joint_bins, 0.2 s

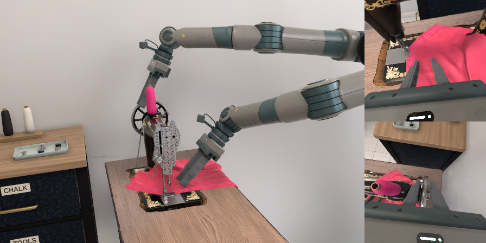R joints 101 -16 99 48 94 67 147, 923 -295 997, 50 0 -87, -1 -100 0, 33. L joints 82 5 -103 69 40 -61 84, 847 -38 778, 71 -1 -71, -1 -100 1, 38. Torso joints 609. Camera 1126 1382 1334, -20 -95 -24, -97 22 -8

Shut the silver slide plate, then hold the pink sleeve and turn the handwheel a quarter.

128 128 128 127 128 128 128 63 128 128 128 128 128 128 128 76 128
